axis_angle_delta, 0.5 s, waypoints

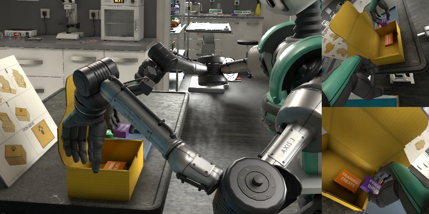R 491 -89 110, 0 1 -100, 100 1 0, 31, tips 16 23 124, 21 69 125, 4 68 125, -12 67 122, -27 65 110. L 487 226 134, 0 1 -100, -48 88 1, 41, tips 15 -19 125, 21 -75 125, 4 -75 126, -12 -76 121, -28 -78 109. Base. Camera 238 1121 484, 12 -96 -25, -99 -13 2

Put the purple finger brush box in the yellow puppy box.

right position: 0.8 15.1 0.0; rotation: 0.97 0.24 -0.03 0.5; gripper: 1.6; thumb: -0.1 1.4 -0.3; index: 0.0 -0.7 -0.2; middle: 0.0 -0.4 -0.1; ring: 0.0 -0.3 -0.1; little: 0.0 0.0 0.0
left position: 0.0 0.0 0.0; rotation: -0.98 -0.17 0.11 0.1; gripper: 4.2; thumb: 0.0 0.0 0.0; index: 0.0 0.0 0.0; middle: 0.0 0.0 0.0; ring: 0.0 0.0 0.0; little: 0.0 0.0 0.0
base: 0.0 0.0 0.0
